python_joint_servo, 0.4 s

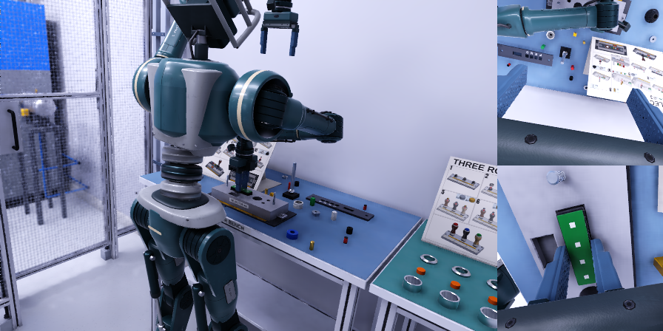R joints 76 8 -106 111 -109 78 15, 285 32 62, 0 0 -100, 100 2 0, 25. L joints 154 2 -114 69 -25 101 -122, 352 -22 556, 0 0 -100, 0 100 0, 110. Torso joints 489. Base. Camera -655 -759 540, 74 60 -30, 65 -76 8
right.servo_j([1.333, 0.143, -1.851, 1.932, -1.906, 1.367, 0.264])
right.gripper.move(0.025)
left.servo_j([2.693, 0.038, -1.994, 1.205, -0.429, 1.756, -2.122])
left.gripper.move(0.110)
torso.move(0.489)
base.move(0.000, 0.000, 0.000)

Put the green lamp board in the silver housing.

right.servo_j([1.324, 0.144, -1.860, 1.925, -1.917, 1.359, 0.261])
right.gripper.move(0.000)
